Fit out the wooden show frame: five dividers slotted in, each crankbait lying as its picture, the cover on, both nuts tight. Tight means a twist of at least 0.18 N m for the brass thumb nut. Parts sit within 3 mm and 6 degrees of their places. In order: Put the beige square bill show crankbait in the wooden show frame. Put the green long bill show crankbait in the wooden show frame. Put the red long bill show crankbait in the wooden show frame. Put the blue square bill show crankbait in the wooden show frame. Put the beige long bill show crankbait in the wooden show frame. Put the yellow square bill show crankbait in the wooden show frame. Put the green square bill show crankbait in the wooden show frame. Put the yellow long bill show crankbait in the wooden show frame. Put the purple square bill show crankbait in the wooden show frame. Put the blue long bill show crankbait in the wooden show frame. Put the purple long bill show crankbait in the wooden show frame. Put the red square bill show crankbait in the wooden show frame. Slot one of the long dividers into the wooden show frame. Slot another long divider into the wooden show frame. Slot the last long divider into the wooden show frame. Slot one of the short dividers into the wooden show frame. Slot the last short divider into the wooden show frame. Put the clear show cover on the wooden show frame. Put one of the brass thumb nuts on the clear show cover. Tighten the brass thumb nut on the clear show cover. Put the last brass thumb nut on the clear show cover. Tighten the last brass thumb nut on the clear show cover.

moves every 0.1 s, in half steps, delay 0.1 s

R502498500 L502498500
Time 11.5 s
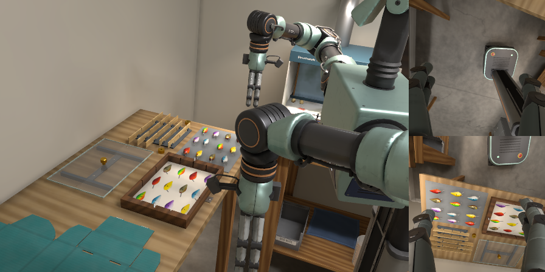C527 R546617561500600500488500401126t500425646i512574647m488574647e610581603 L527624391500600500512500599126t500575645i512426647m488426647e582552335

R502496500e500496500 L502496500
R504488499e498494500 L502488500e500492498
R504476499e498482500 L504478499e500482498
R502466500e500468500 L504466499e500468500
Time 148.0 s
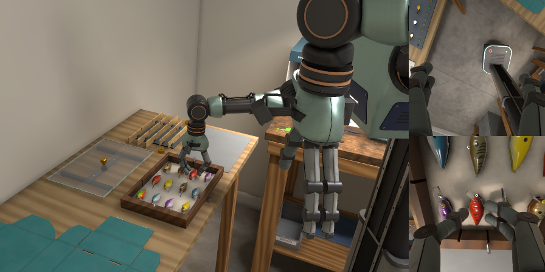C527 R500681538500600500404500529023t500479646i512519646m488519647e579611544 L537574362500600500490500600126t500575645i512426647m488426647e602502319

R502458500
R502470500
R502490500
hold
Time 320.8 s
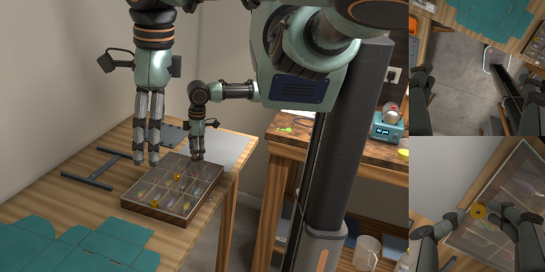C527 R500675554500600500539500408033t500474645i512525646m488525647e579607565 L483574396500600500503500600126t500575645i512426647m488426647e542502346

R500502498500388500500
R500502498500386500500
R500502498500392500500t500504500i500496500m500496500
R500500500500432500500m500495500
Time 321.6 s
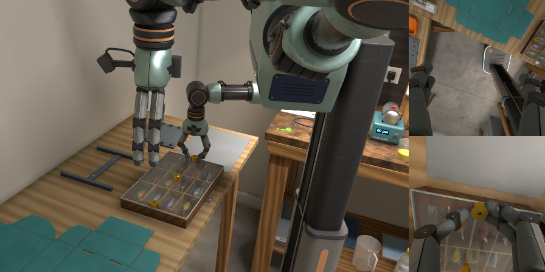C527 R500676554501600500599499487023t500480645i512521647m488519647e578608563 L483574396500600500503500600126t500575645i512426647m488426647e542502346

Rt500504500i500501500m500499500
Rt500504501
Rt500504500
Rt500503498i500495498m500494498
Rt500509495i500489497m500488496
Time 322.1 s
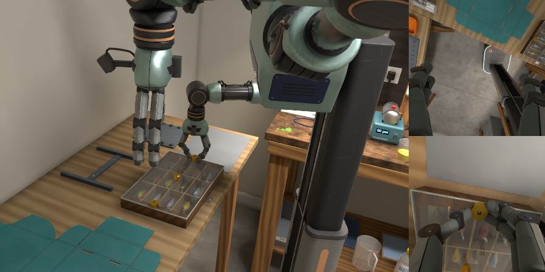C527 R500676554501600500599500487019t500484646i512521647m488519647e578608563 L483574396500600500503500600126t500575645i512426647m488426647e542502346

Rt500513494i500486496m500485495
Rt500515493i500486496m500484494
Rt500516493
Rt500517493
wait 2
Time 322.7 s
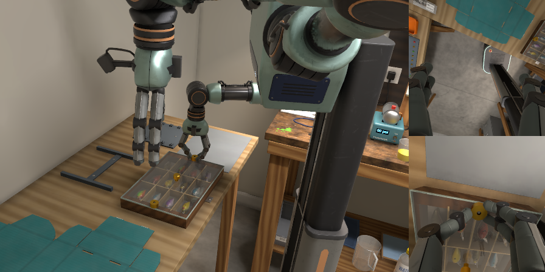C527 R500676554501600500599499487014t500485645i512518646m488516646e578608563 L483574396500600500503500600126t500575645i512426647m488426647e542502346

R502500502498540502500
R502500502500582502500
R502498502500598500500
R502500502500600500500
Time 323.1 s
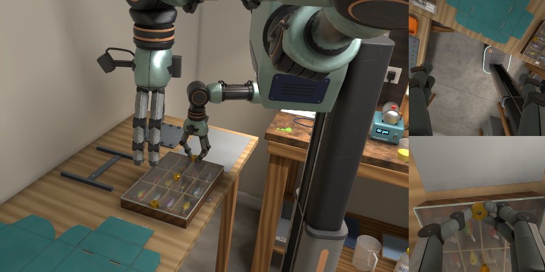C527 R500676554500600500587500451014t500485645i512518646m488516646e578608563 L483574397500600500503500600126t500575645i512426647m488426647e542502346

R502500502500600500500t500519490i500485494m500483493
R502498502500600500500t500516492i500487495m500485494
R504500499500600500500t500519491i500485495m500483494
R504500499500598500500t500516493i500488496m500485495
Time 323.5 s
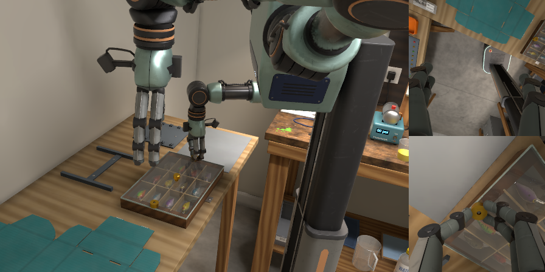C527 R500676554500600500531500405014t500485645i512517646m488516646e578608564 L483574397500600500503500600126t500575645i512426647m488426647e542502346

R504498499500600500500t500518491i500487495m500485494
R502500500500594502500t500521490i500485495m500483493
R502500500500576502500t500520490i500486495m500484493
R502498498500554500500t500521490i500485495m500483493
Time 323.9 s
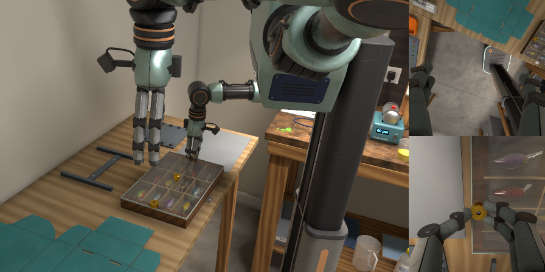C527 R501676554500600500462500407014t500485645i512517646m488515646e579607564 L483574397500600500503500600126t500575645i512426647m488426647e542502346

R502500498500544500500t500523488i500483494m500481492
R500500498500540500500t500524487i500483493
R502498498500540500500
R502498498500540500500
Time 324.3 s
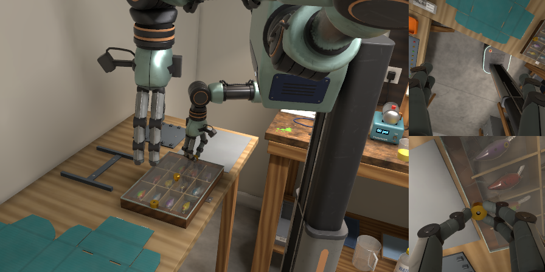C527 R501676554500600500434500425014t500485645i512517646m488515646e579607564 L483574397500600500503500600126t500575645i512426647m488426647e542502346

R500500498500540500500
R500498498500540500500
R500498498500538500500
R500498498500540500500
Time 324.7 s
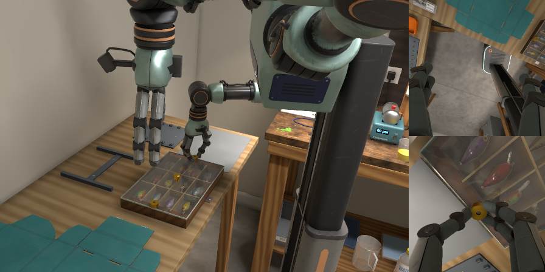C527 R501676554500600500415500447014t500485645i512516646m488515646e579607564 L483574397500600500503500600126t500575645i512426647m488426647e542502346

R500498498500540500500
R500498498500540500500
R500498498500538500500
R500498498500536500500
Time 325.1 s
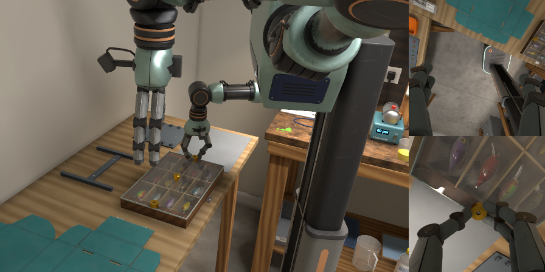C527 R501676554500600500403500475014t500485645i512516646m488515646e579607564 L483574397500600500503500600126t500575645i512426647m488426647e542502346

R500498498500524500500
hold
hold
R500498498500516500500
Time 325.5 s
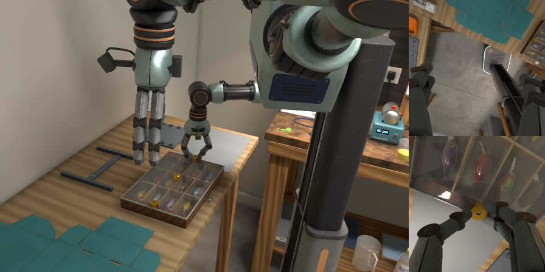C527 R501676554500600500401500489014t500485645i512516646m488515646e579608563 L483574397500600500503500600126t500575645i512426647m488426647e542502346

R500498498500532500500
R500498498500538502500
R500498498500540502500
R500498498500540500500
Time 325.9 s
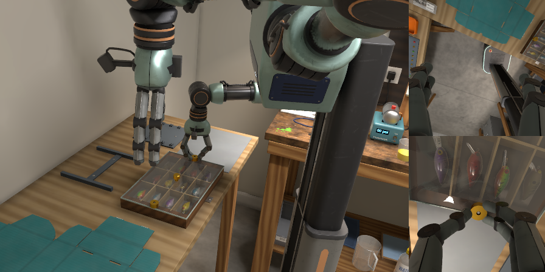C527 R501676554500600500401500512014t500485645i512516646m488515646e580607563 L483574397500600500503500600126t500575645i512426647m488426647e542502346

R498498498500540500500
R498498498500540500500
R498498498500542500500
R498498498500542500500
